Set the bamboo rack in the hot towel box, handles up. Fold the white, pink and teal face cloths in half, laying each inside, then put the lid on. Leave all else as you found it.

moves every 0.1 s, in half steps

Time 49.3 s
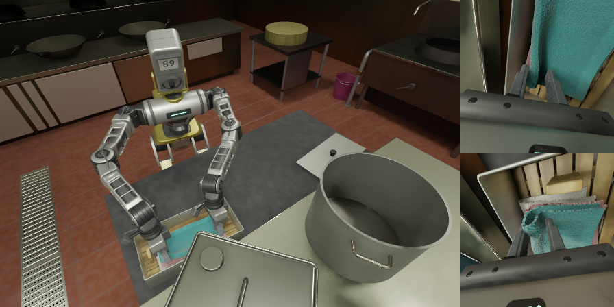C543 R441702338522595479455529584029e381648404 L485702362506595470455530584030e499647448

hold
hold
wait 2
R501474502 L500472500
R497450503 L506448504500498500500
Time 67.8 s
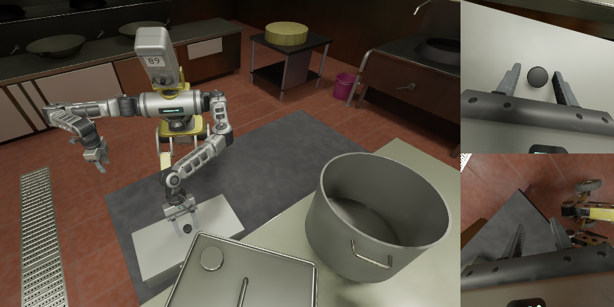C543 R359681429500600500491500600044e302639472 L458694358523588458412500453056e490645439

L494476511
L488452524
L486438538
L486432551
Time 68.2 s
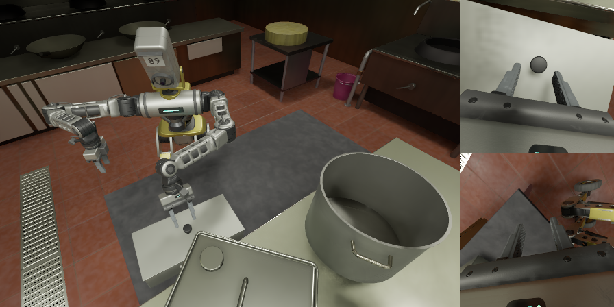C543 R359681429500600500491500600044e302639472 L456684364523588457412500453056e492640440

L489430567
L490428575
L494438570
L494454554
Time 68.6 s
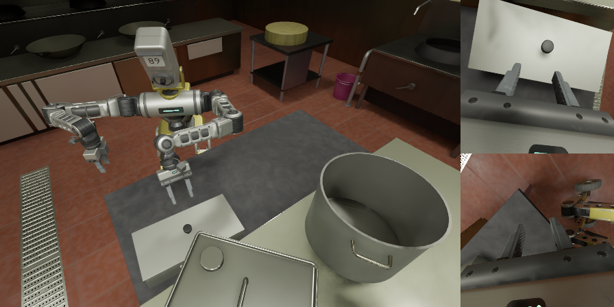C543 R359681429500600500491500600044e302639472 L454670379523587457412500453056e500632443

L497476529
hold
hold
hold
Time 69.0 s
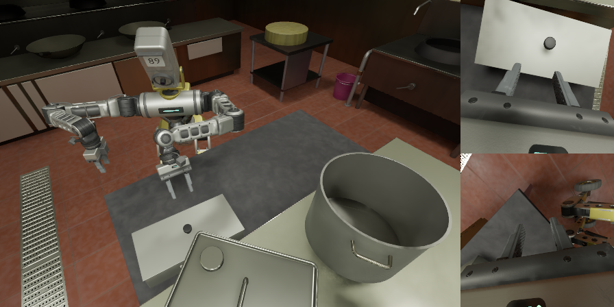C543 R359681429500600500491500600044e302639472 L454668381523588458412500453056e501630444

hold
hold
hold
hold
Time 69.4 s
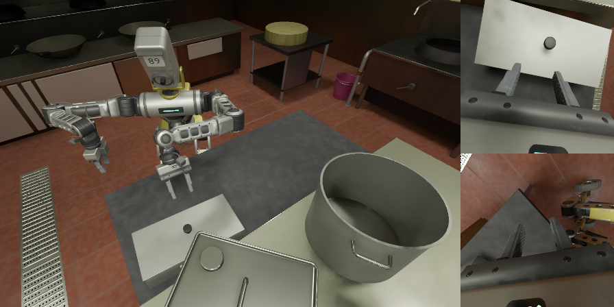C543 R359681429500600500491500600044e302639472 L454668381523588458412500453056e501630444

hold
hold
hold
hold
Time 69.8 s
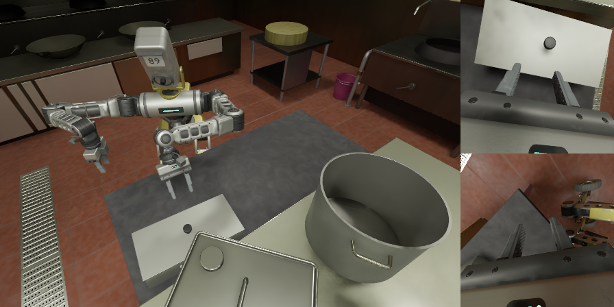C543 R359681429500600500491500600044e302639472 L454668381523588458412500453056e501630444

done
